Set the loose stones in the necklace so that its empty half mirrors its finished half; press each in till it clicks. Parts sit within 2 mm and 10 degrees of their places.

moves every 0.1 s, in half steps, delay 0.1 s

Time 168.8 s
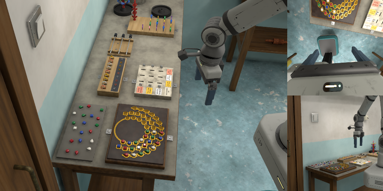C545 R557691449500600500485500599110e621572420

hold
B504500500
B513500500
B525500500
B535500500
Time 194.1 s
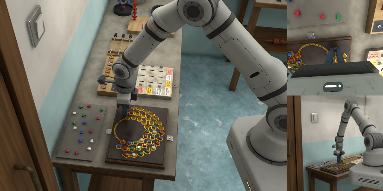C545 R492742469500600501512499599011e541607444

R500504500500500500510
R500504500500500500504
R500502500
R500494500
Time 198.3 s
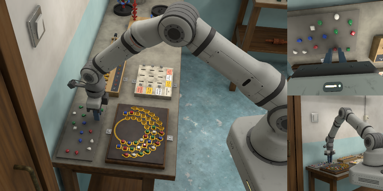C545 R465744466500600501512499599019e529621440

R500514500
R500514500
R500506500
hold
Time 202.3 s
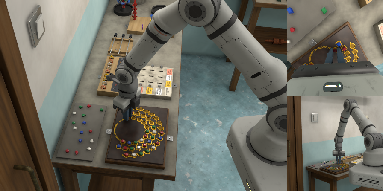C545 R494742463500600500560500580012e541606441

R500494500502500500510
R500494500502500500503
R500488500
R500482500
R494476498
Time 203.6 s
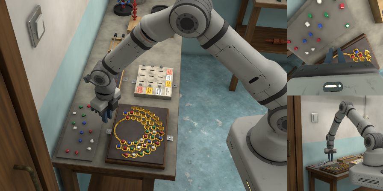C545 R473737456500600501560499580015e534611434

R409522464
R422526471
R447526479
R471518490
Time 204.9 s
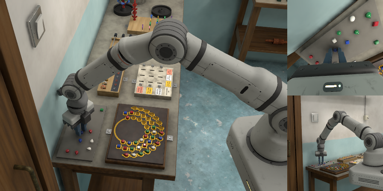C545 R451746448499600500560500580019e522629430

R502500500500500500481
hold
hold
hold
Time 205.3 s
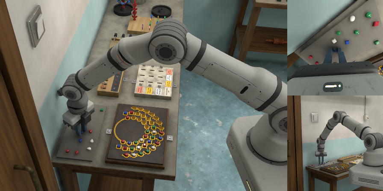C545 R451746448499600500560500580016e522629430

hold
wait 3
R500486500
R502472502
R512464505
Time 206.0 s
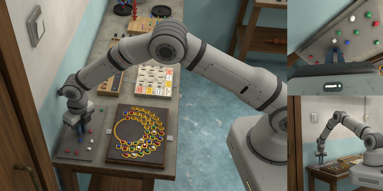C545 R451746448499600500560500580012e522628430

R531466510
R561472520
R588476530
R603486537
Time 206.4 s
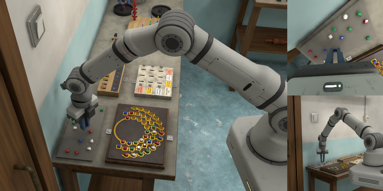C545 R457739450499600501560500580012e527620431

R605494537500500498500
R604500535
R604500535
R604498535
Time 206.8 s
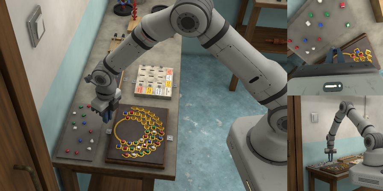C545 R478737457499600500560500580012e536608435

R598500534
R576506525
R547512517
R520510507
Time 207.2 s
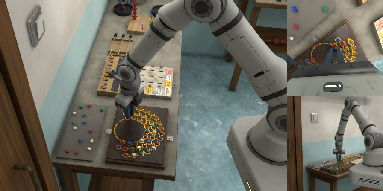C545 R497738463499600500560500580012e544602440

hold
R502500500
hold
hold
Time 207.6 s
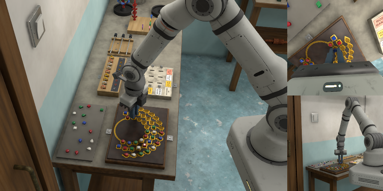C545 R500739464500600500560500580012e545601441

R500508500
R500516500
R500518500
R498516500
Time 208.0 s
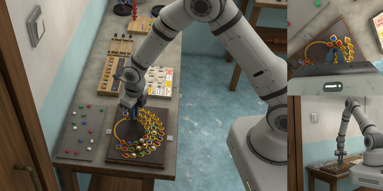C545 R500741464500600500560500580012e544602441

R500514500
R500518500
R500520500500500500500
R500514500
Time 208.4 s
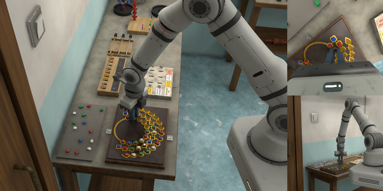C545 R500742464499600500560500580012e543604442

R500506500
R500496500
hold
R500494500
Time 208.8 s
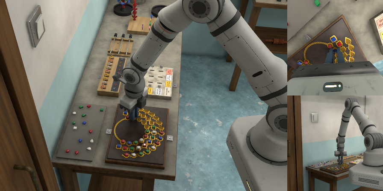C545 R500742464500600500560500580012e543603442

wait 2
R500494500500500500510
R500494500500500500503
R500488500
R502478500
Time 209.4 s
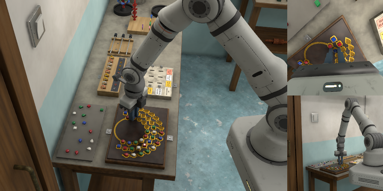C545 R500741464500600500560500580014e544603441

R494476498
R482482497500500502500
R456492495
R427498493500500504500
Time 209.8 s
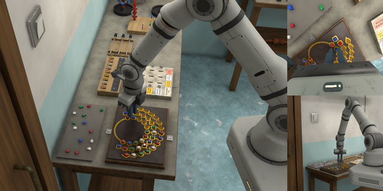C545 R496737463499600501560500580015e544602440

R405500492
R401500490500500504500
R401500490500500504500
R401500490500500506500
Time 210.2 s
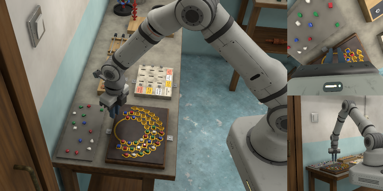C545 R476737462496600501560501580015e536609438

R399502490500500506504
R399506490500500506500
R401512490500500506500
R401520490
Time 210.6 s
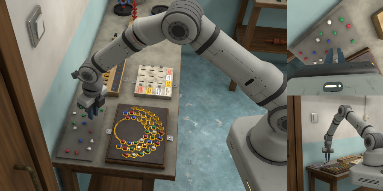C545 R459738461494600501560503580015e530617437

R415524491500500504500
R440528496500500504500
R468520498
R488510499
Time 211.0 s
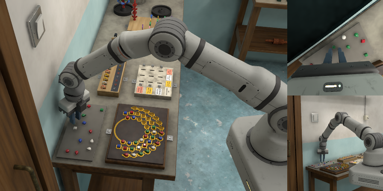C545 R444743460492600501560504580019e522631436

hold
hold
hold
R500508500
R500514500
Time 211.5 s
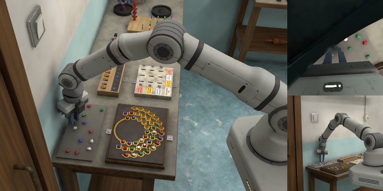C545 R443744460491600501560504580019e521633436

R500514500
hold
hold
R500500500500500500481
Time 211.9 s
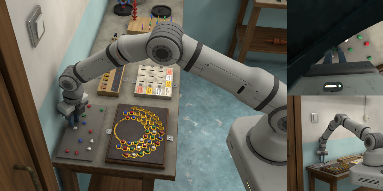C545 R443746460491600501560504580019e521634436

hold
hold
hold
hold
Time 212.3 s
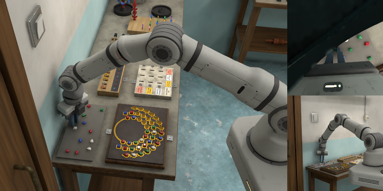C545 R442746460491600501560504580012e521634436

hold
R502486500
R504472502
R516462501500496500500
R534466502500492500500
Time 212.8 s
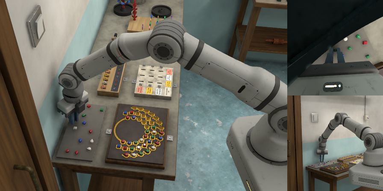C545 R443743460491600501560504580012e522632436

R564472504500484500500
R593478506500478500500
R611486507500474498500
R613494507500474498500
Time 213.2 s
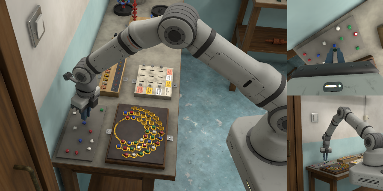C545 R457738460490600500550505586012e528620436

R611500505500474498500
R611500505500474498500
R611498507500474498500
R611498507500474498500
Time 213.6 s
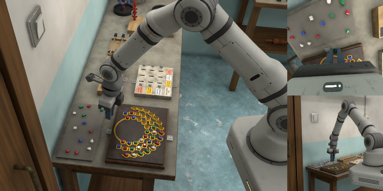C545 R482737461491600499531504595012e540605439

R611500507500474500500
R607502505500474500500
R582506505500480500500
R550510503500488498500
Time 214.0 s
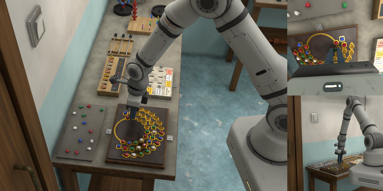C545 R501737462491600497516504599012e547599441

R522510501
hold
hold
R500500500
hold
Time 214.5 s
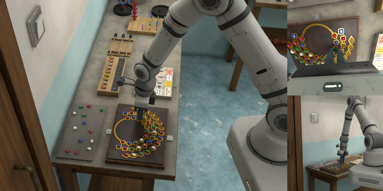C545 R506739462492600497513504599012e549598442

R500504500
R500512500
R500518500
R500518500
R500514500
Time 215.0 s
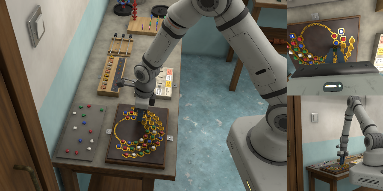C545 R506741462492600497513504599012e548600443

R500514500
R500518500500498500500
hold
R500512500
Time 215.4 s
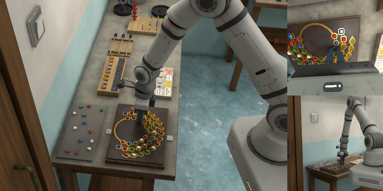C545 R506742462492600497512504599012e547600443

R500502500
R500498500500500500500
hold
hold
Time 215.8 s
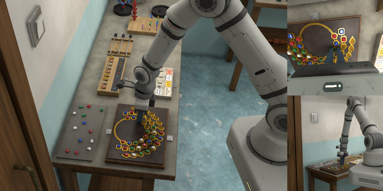C545 R506742462492600498512503599012e548600443

R500498500500500500510
R500498500500500500503
R500496500
R500486500
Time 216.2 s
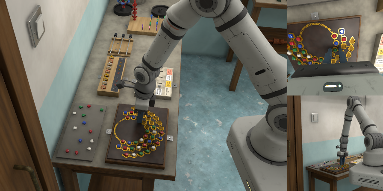C545 R506741462492600498512503599021e547600442

R498476500
R486476503
R468486506
R433496510500500502500
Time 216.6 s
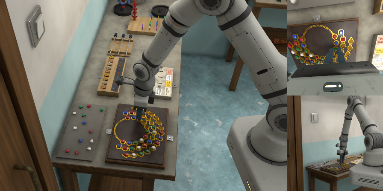C545 R503737462492600498512503599015e549598441

R405500512502500504500
R391500515502500504500
R389500515502500504500
R389500517502500504500
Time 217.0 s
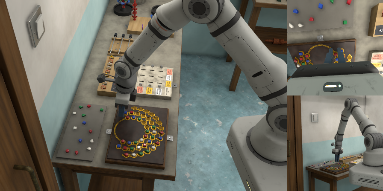C545 R485737465490600499512502599015e543603441

R387500517502500504504
R387502515502500504500
R389506515502500506500
R389516515504500506500
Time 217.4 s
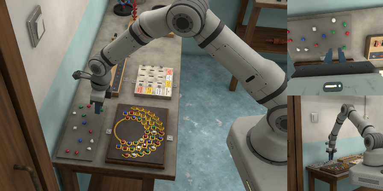C545 R463738469488599500512501599019e534614441

R393524515
R419528511502500504500
R448526509
R478516505
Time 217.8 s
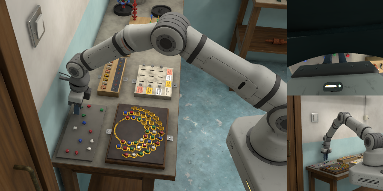C545 R444743472486599502512500599019e525630442

R492506501
hold
hold
hold
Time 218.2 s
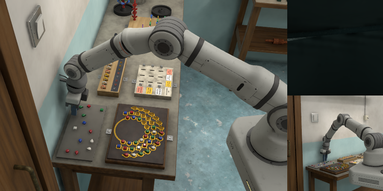C545 R442744472486599502512500599019e523634442

R502508500
R502514500
R502514500
R500506500
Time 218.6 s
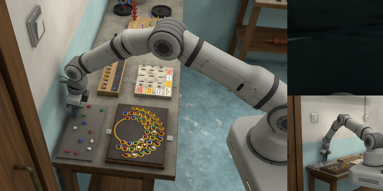C545 R442746472486599502512500599019e523635442

R500502500
R500500500500500500481
hold
hold
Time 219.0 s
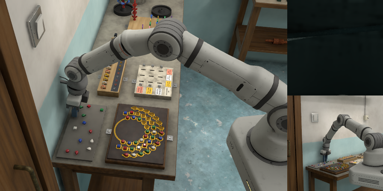C545 R442746472486599502512500599018e523635442

hold
hold
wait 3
R500486500
R502472500
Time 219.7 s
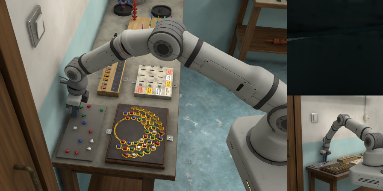C545 R442746472486599502512500599012e523635442

R514464497
R532466494
R561472488
R587476484
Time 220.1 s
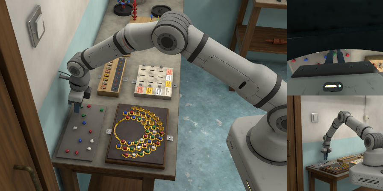C545 R446740471485599502512499599012e525629442

R603486481
R605494481
R603500481
R601500481
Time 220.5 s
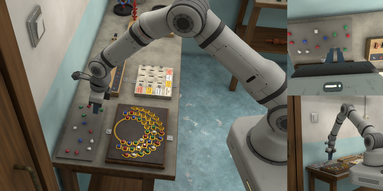C545 R466737467485599502512500599012e534614440

R603498481
R603500481
R603500481
R601500481
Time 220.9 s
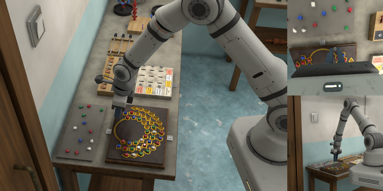C545 R487737463485599502512500599012e542603439

R601500479
R597500482
R575506487
R548510491
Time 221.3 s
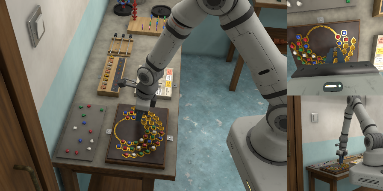C545 R506737459485599502512500599012e550596439

R522510495
hold
hold
hold
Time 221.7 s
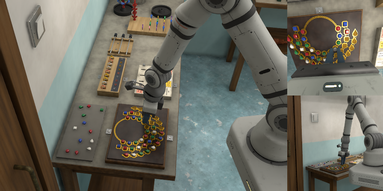C545 R511739458486599502512500599012e552595439

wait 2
R500508500
R500516500
R500520500
R500516502
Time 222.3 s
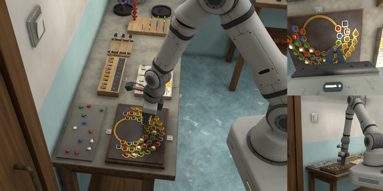C545 R511740458486599502512500599012e551596440

R500514500
R500518500
hold
hold
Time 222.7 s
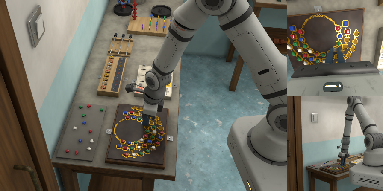C545 R511742458485599502512500599012e550597440

R500508500
R500498500
R500496500
hold
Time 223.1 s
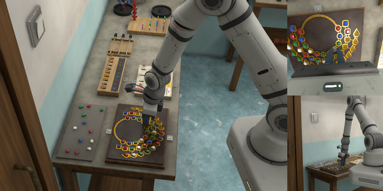C545 R511742458486599502512500599012e550597440

hold
hold
hold
R500502500
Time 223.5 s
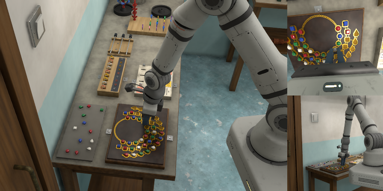C545 R511741458486599502512500599012e550597440

R500506500500500500510
R500506500500500500503
R500502500
R500494500
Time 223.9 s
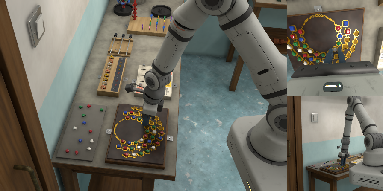C545 R511742458486599502512500599015e550597440

R498486498500500498500
R496484498497500484500
R494490500496500472500
R494498504498500476500
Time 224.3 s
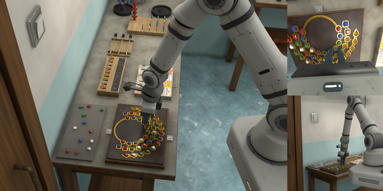C545 R510739457495600500512500599015e549597439

hold
hold
R502498500500500500485
hold
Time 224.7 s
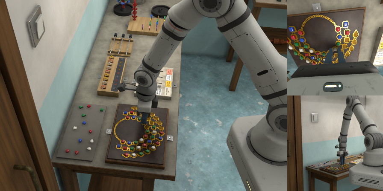C545 R510739458499600500512500599015e548598439

hold
hold
R500500500
R500504500
